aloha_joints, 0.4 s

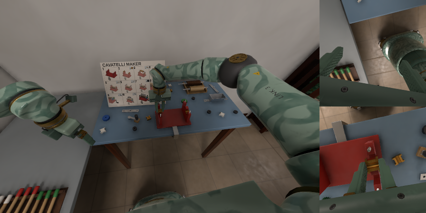R joints 98 13 -115 65 -95 88 -157, 535 -91 118, -17 2 -99, 3 100 1, 24. L joints 122 58 -126 126 -111 83 10, 392 260 193, 1 -1 -100, -50 -87 1, 110. Torso joints 331. Base. Camera 146 -15 586, 66 -13 -74, -19 -98 0
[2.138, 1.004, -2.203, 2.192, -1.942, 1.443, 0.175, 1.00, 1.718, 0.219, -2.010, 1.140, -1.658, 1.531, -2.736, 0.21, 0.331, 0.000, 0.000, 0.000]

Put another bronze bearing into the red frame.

[2.138, 1.003, -2.203, 2.191, -1.941, 1.443, 0.174, 1.00, 1.712, 0.219, -2.007, 1.143, -1.656, 1.527, -2.719, 0.00, 0.331, 0.000, 0.000, 0.000]
